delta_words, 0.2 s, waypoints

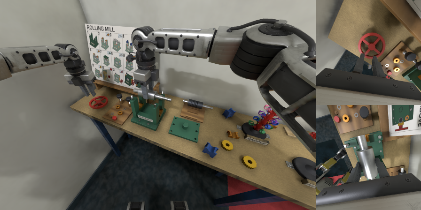R -42 288 374, 0 100 0, 40 0 92, 41. L -363 351 448, 0 100 0, 100 0 1, 24. Base. Camera 1292, 0 70 72, 100 0 0

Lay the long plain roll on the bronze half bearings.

R down 2 tipaway 0 close 11 L right 0 B500500500
